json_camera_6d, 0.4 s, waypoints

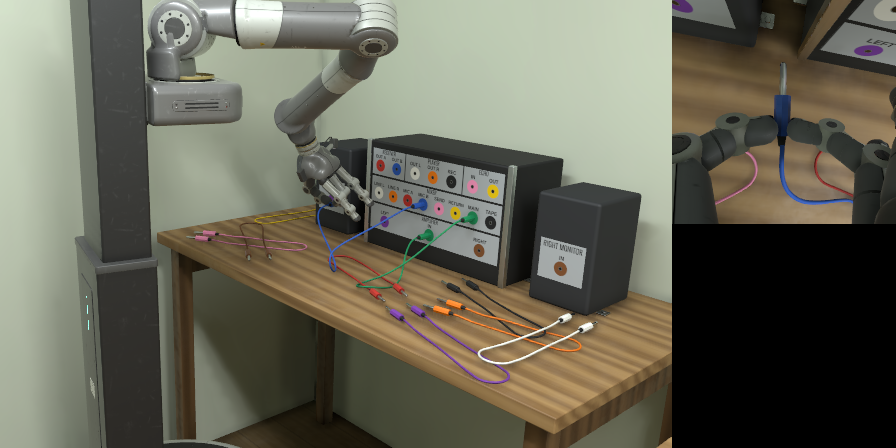R -7 -53 1995, 34 78 53, 74 12 -66, 7, tips 0 -18 158, 30 102 173, 0 13 160, -30 99 175. Camera 599, 3 -96 -27
{"arm": {"position": [-0.007, -0.053, 1.995], "rotation": [0.577, -0.618, 0.534, 0.741, 0.120, -0.661], "gripper": 0.007, "thumb": [0.000, -0.018, 0.158], "index": [0.030, 0.102, 0.173], "middle": [0.000, 0.013, 0.160], "ring": [-0.030, 0.099, 0.175]}}

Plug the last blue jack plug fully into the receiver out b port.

{"arm": {"position": [0.025, -0.116, 1.926], "rotation": [0.616, -0.607, 0.503, 0.723, 0.182, -0.667], "gripper": 0.000, "thumb": [0.000, 0.001, 0.145], "index": [0.030, 0.097, 0.175], "middle": [0.000, -0.016, 0.139], "ring": [-0.030, 0.095, 0.176]}}
